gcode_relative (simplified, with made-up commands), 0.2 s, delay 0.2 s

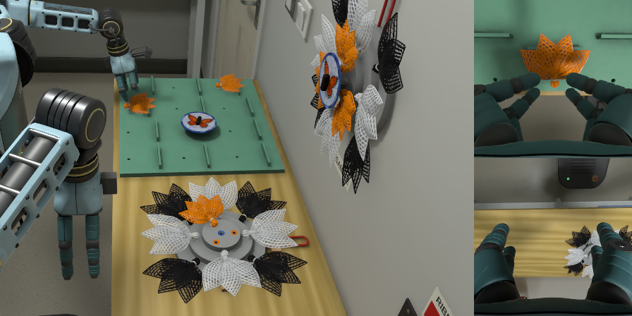R 249 -262 301, 0 0 -100, 0 100 0, 112, tips 19 -66 131, 19 66 131, -19 66 131, -19 -66 131. L 327 541 62, 24 0 -97, 1 -100 0, 28, tips 19 22 109, 19 -22 109, -19 -27 131, -19 27 131. Base. Camera 323 -842 926, 20 76 -62, 98 -16 11

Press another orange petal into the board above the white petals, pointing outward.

T2 G91 G1 X-0.1 Y-0.8 Z-11.9 A0.0 B0.0 C0.0 S27.4
